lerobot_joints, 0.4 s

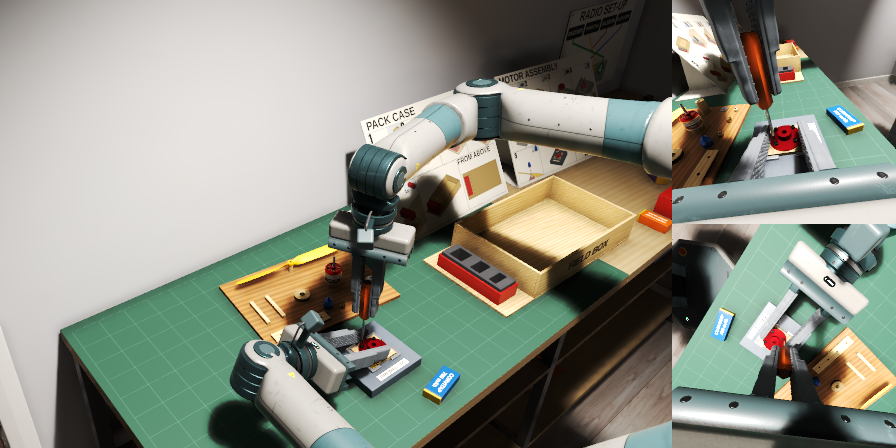R joints 78 31 -84 107 -100 92 -13, 564 -113 131, 0 0 -100, 100 -3 0, 17. L joints 40 4 -37 63 -86 92 -87, 547 -112 48, -47 -80 -37, -86 51 0, 45. Torso joints 748. Base. Camera 392 681 835, 23 -80 -56, -95 -31 5
{"right_j1.pos": 77.6, "right_j2.pos": 30.8, "right_j3.pos": -84.3, "right_j4.pos": 107.3, "right_j5.pos": -100.3, "right_j6.pos": 92.3, "right_j7.pos": -12.5, "right_grip.pos": 13, "left_j1.pos": 39.8, "left_j2.pos": 4.0, "left_j3.pos": -36.5, "left_j4.pos": 62.5, "left_j5.pos": -86.4, "left_j6.pos": 92.4, "left_j7.pos": -86.5, "left_grip.pos": 35, "t1.pos": 747.7, "forward.pos": 0.0, "left.pos": 0.0, "turn_left.pos": 0.0}

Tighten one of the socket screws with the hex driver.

{"right_j1.pos": 79.9, "right_j2.pos": 30.8, "right_j3.pos": -87.4, "right_j4.pos": 107.0, "right_j5.pos": -98.9, "right_j6.pos": 90.1, "right_j7.pos": -71.2, "right_grip.pos": 0, "left_j1.pos": 39.8, "left_j2.pos": 4.0, "left_j3.pos": -36.6, "left_j4.pos": 62.5, "left_j5.pos": -86.5, "left_j6.pos": 92.3, "left_j7.pos": -86.5, "left_grip.pos": 35, "t1.pos": 747.7, "forward.pos": 0.0, "left.pos": 0.0, "turn_left.pos": 0.0}
